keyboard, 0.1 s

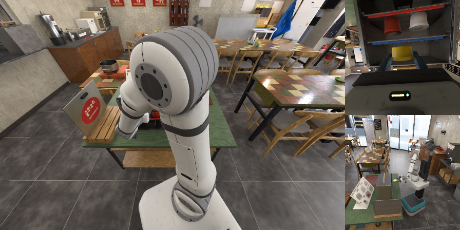R -166 450 494, 8 37 92, -100 1 8, 59. Base. Head -25 45. Camera 713, 0 71 71, 100 0 0

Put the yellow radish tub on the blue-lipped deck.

> a1 f1 x6
